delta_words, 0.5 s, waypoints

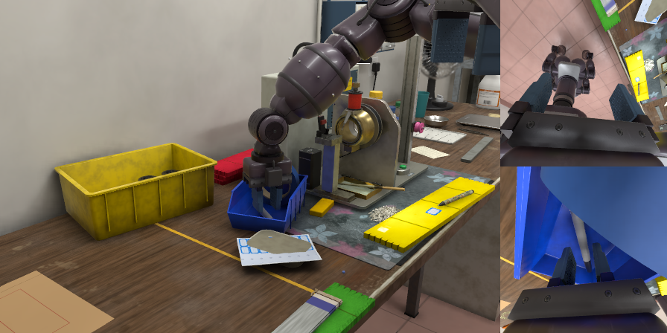R 34 425 953, -1 100 0, 95 1 33, 30. L 248 65 548, 0 100 0, -6 0 100, 94. Camera 468, 0 34 94, 100 0 0

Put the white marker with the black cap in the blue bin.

R left 9 up 110 near 26 open 30 L right 0
